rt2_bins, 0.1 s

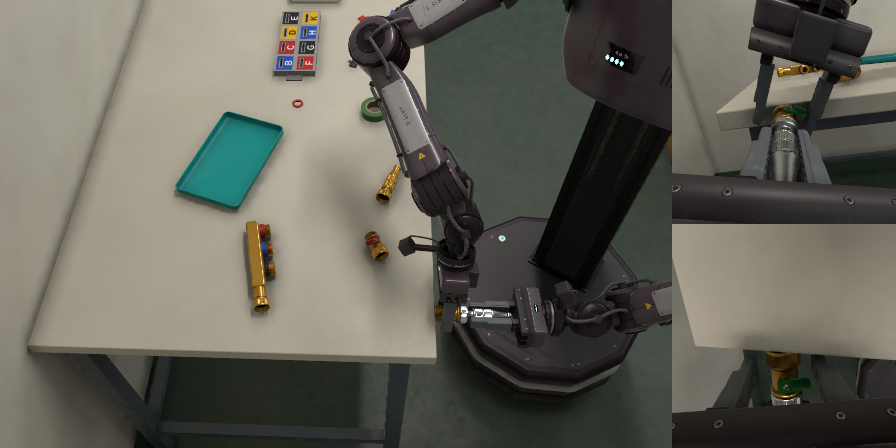R 490 -96 785, 34 17 -93, -77 -52 -37, 54. L 458 -48 784, 55 -83 0, -81 -54 -21, 24. Camera 1039 111 1902, -44 -37 -82, -60 80 -4

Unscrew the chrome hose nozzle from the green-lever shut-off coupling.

0 129 126 128 128 128 128 129 128 128 128 128 128 128 255
